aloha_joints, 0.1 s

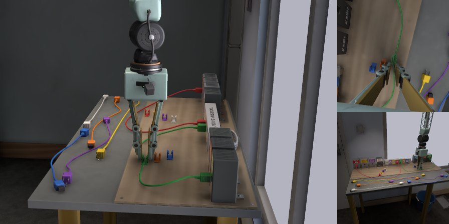R joints -19 50 126 0 4 -76, 606 193 831, 0 0 -100, -100 -8 0, 15. Torso joints 222. Base. Camera 729 -1161 1330, -4 96 -27, 100 5 3
[-0.324, 0.870, 2.194, -0.003, 0.077, -1.326, 0.09, 0.222, 0.000, 0.000, 0.000]

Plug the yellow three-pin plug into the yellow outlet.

[-0.329, 0.825, 2.198, -0.001, 0.117, -1.313, 0.07, 0.222, 0.000, 0.000, 0.000]
